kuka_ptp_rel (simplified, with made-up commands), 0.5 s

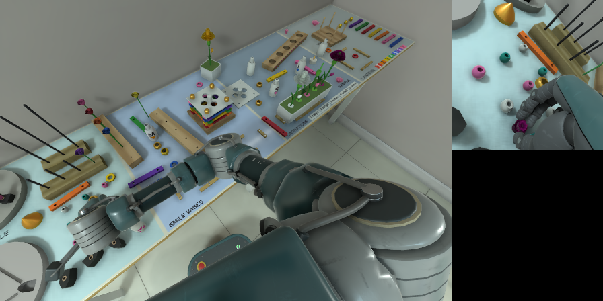R joints 49 -2 -92 101 14 -84 70, 353 252 22, 1 0 -100, 85 52 1, 13, tips 15 30 125, 24 60 126, 6 57 126, -10 40 66, -22 39 59. Torso joints 714. Base. Head -26 60. Camera 113 -29 618, 45 -22 -87, -43 -90 0

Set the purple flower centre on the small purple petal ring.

PTP_REL {A1 2.13, A2 2.67, A3 4.69, A4 5.68, A5 2.64, A6 -6.09, A7 0.01}
GRIP(0.0)
SET_thumb({thumb_x 1.0, thumb_y 0.1, thumb_z -0.1})
SET_ring({ring_x 0.0, ring_y 0.5, ring_z -3.0})
SET_little({little_x 0.4, little_y 0.5, little_z -3.6})
